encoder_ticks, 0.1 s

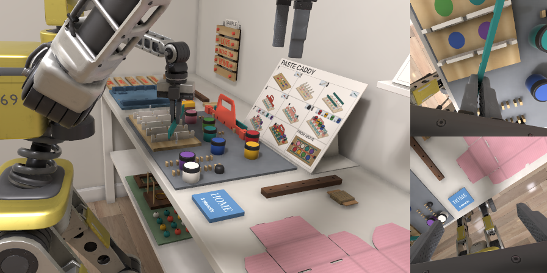R joints 147 34 -121 83 -46 102 -128, 420 -200 407, 0 0 -100, -19 -98 0, 110. L joints 109 78 -115 134 -92 82 126, 309 286 104, 1 0 -100, 94 -33 1, 5. Torso joints 380. Base. Camera 131 -798 487, 23 90 -37, 97 -23 6
3719,2429,673,2989,1525,3206,589,110,3285,2935,737,3572,999,2982,3483,5,380,0,0,2048

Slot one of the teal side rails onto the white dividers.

3719,2429,673,2989,1525,3206,590,110,3284,3083,740,3603,971,3025,3512,0,380,0,0,2048
